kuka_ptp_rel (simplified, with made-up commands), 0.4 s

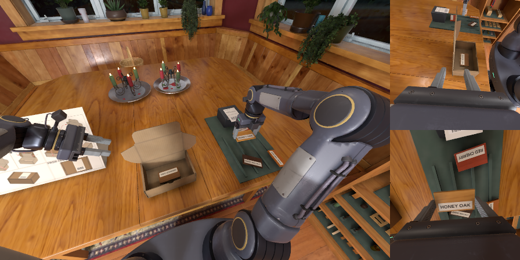R joints 20 16 1 93 -21 65 -6, 431 -395 896, 0 0 -100, -8 -100 0, 95. L joints -14 16 -32 94 38 82 -113, 442 185 1004, 5 -77 -64, -100 -7 0, 44. Torso joints 405. Base. Head -17 46. Camera 49 -24 1420, 66 -20 -72, -29 -96 0

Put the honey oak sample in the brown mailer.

R: PTP_REL {A1 -10.58, A2 -4.10, A3 4.31, A4 12.04, A5 -2.56, A6 -2.49, A7 14.56}
R: GRIP(84.7)
